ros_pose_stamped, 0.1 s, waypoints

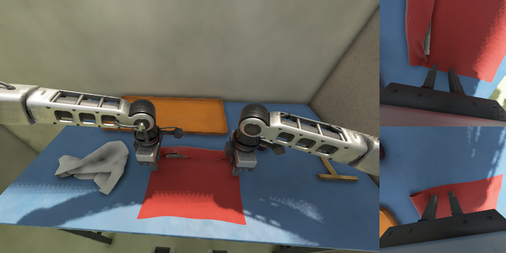R 367 -135 33, -2 -1 -100, -100 2 2, 28. L 372 130 33, -2 1 -100, -100 1 2, 28. Base. Camera 121 4 466, 70 3 -71, 4 -100 0
right_pose: {position: {x: 0.3670, y: -0.1353, z: 0.0331}, orientation: {x: 0.701, y: -0.713, z: -0.003, w: 0.011}}
right_gripper: {position: 0.0279}
left_pose: {position: {x: 0.3724, y: 0.1303, z: 0.0326}, orientation: {x: 0.703, y: -0.711, z: -0.011, w: 0.005}}
left_gripper: {position: 0.0276}
base: {forward: 0.0000, left: 0.0000, turn_left: 0.000}

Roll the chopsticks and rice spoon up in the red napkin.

right_pose: {position: {x: 0.3385, y: -0.1349, z: 0.0343}, orientation: {x: 0.702, y: -0.712, z: -0.011, w: 0.007}}
left_pose: {position: {x: 0.3437, y: 0.1318, z: 0.0342}, orientation: {x: 0.703, y: -0.711, z: -0.008, w: 0.011}}
base: {forward: -0.0005, left: 0.0000, turn_left: 0.000}
